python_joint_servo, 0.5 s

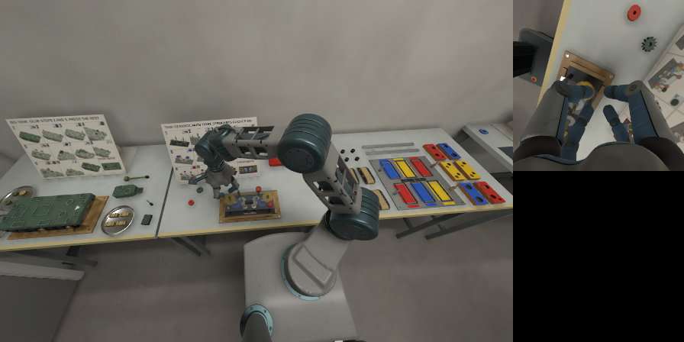R joints 48 -110 36 85 0 59 80, 382 271 115, 0 -1 -100, 95 -31 0, 32, tips 0 -26 158, 26 0 158, 0 25 157, -26 0 157. Torso joints 572. Base. Camera 12 158 754, 58 -4 -82, -7 -100 0
arm.servo_j([0.829, -1.913, 0.634, 1.483, 0.004, 1.030, 1.391])
arm.gripper.move(0.032)
arm.move_thumb(0.000, -0.026, 0.158)
arm.move_index(0.026, 0.000, 0.158)
arm.move_middle(0.000, 0.025, 0.157)
arm.move_ring(-0.026, 0.000, 0.157)
torso.move(0.572)
base.move(0.000, 0.000, 0.000)

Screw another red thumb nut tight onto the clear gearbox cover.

arm.servo_j([0.567, -1.749, 0.782, 1.303, -0.006, 1.056, 0.719])
arm.move_index(0.026, 0.000, 0.157)
arm.move_ring(-0.025, 0.000, 0.157)
